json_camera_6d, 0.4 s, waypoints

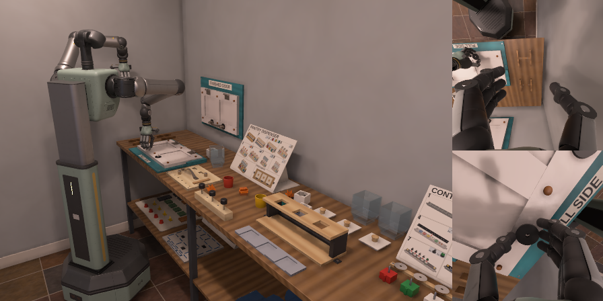R -529 -31 2380, 2 95 30, -37 29 -88, 38, tips 0 -29 145, 23 24 147, 0 27 147, -23 24 147. L -732 -486 2524, 0 95 31, -45 -28 85, 76, tips 0 48 145, 23 -46 147, 0 -46 146, -23 -46 147. Base. Camera 1619, 0 -95 -32
{"right": {"position": [-0.529, -0.031, 2.380], "rotation": [0.929, 0.090, -0.360, -0.370, 0.289, -0.883], "gripper": 0.038, "thumb": [0.000, -0.029, 0.145], "index": [0.023, 0.024, 0.147], "middle": [0.000, 0.027, 0.147], "ring": [-0.023, 0.024, 0.147]}, "left": {"position": [-0.732, -0.486, 2.524], "rotation": [-0.895, 0.136, -0.424, -0.445, -0.276, 0.852], "gripper": 0.076, "thumb": [0.000, 0.048, 0.145], "index": [0.023, -0.046, 0.147], "middle": [0.000, -0.046, 0.146], "ring": [-0.023, -0.046, 0.147]}, "base": [0.000, 0.000, 0.000]}

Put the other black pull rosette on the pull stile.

{"right": {"position": [-0.529, -0.029, 2.380], "rotation": [0.929, 0.089, -0.360, -0.370, 0.289, -0.883], "gripper": 0.023, "thumb": [0.000, -0.026, 0.145], "index": [0.023, 0.024, 0.147], "middle": [0.000, 0.023, 0.146], "ring": [-0.023, 0.023, 0.147]}, "left": {"position": [-0.732, -0.486, 2.524], "rotation": [-0.895, 0.135, -0.424, -0.445, -0.277, 0.852], "gripper": 0.076, "thumb": [0.000, 0.048, 0.144], "index": [0.023, -0.046, 0.147], "middle": [0.000, -0.046, 0.146], "ring": [-0.023, -0.046, 0.147]}, "base": [0.000, 0.000, 0.000]}
